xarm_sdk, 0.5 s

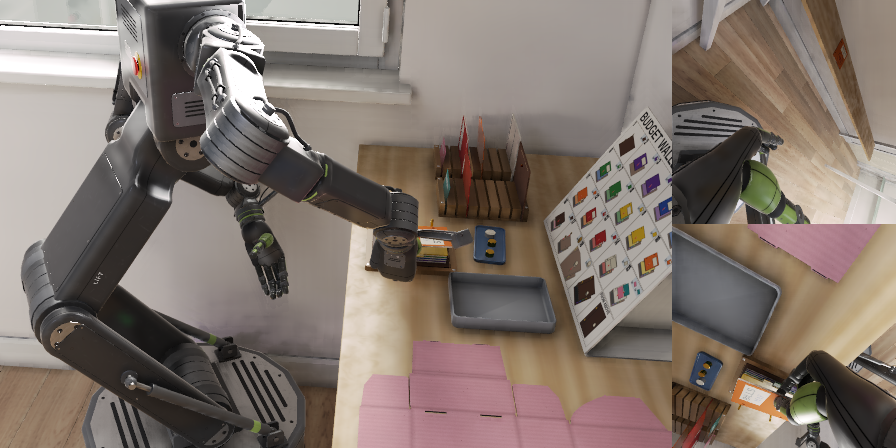R 307 -386 860, 60 77 -22, -19 -14 -97, 0, tips 15 40 124, 16 53 126, 6 45 63, -10 42 56, -22 42 50. L 175 -24 607, -40 -91 -8, -52 15 84, 96, tips 15 12 123, 21 -106 124, 4 -106 125, -13 -107 122, -28 -104 102. Base. Camera -338 -1427 1616, 37 78 -51, 91 -41 3
right.set_servo_cartesian([306.6, -386.3, 859.6, -102.9, 3.4, -38.8])
right.set_gripper_position(0)
right.move_thumb(14.8, 40.5, 124.0)
right.move_index(16.3, 53.4, 125.6)
right.move_middle(6.5, 45.2, 63.2)
right.move_ring(-9.9, 42.3, 55.9)
right.move_little(-21.8, 41.8, 50.5)
left.set_servo_cartesian([174.6, -23.5, 607.4, 95.4, -32.6, -26.4])
left.set_gripper_position(850)
left.move_thumb(15.0, 12.0, 123.1)
left.move_index(21.1, -105.7, 124.2)
left.move_middle(4.0, -106.2, 125.3)
left.move_ring(-12.6, -106.9, 121.5)
left.move_little(-28.2, -104.4, 102.2)
base.move(0.0, 0.0, 0.0)

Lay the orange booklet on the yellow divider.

right.set_servo_cartesian([307.8, -385.3, 858.2, -103.0, 3.5, -38.9])
right.move_thumb(16.0, 51.2, 120.3)
right.move_index(18.2, 41.0, 120.7)
right.move_middle(6.5, 45.2, 63.1)
right.move_ring(-10.5, 41.9, 56.6)
right.move_little(-21.4, 41.8, 50.3)
left.set_servo_cartesian([174.7, -23.4, 607.4, 95.3, -32.6, -26.3])
base.move(0.1, 0.1, 0.0)
